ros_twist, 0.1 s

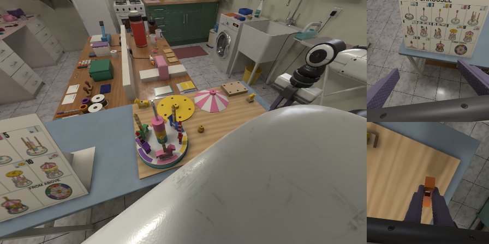R 178 -580 89, 0 0 -100, -100 10 0, 17. L 234 420 351, 65 0 -76, 0 -100 0, 128. Base. Head -37 52. Camera 130 -46 497, 49 -38 -78, -61 -80 0

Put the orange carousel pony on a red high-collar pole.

right_twist: {linear: {x: 0.165, y: 0.155, z: 0.099}, angular: {x: -0.03, y: 0.00, z: 1.24}}
right_gripper: {position: 0.000}
left_twist: {linear: {x: 0.000, y: 0.000, z: 0.000}, angular: {x: 0.00, y: 0.00, z: 0.00}}
left_gripper: {position: 0.128}
cmd_vel: {linear: {x: 0.000, y: 0.000}, angular: {z: 0.00}}
head: {pan: 0.00, tilt: 0.00}
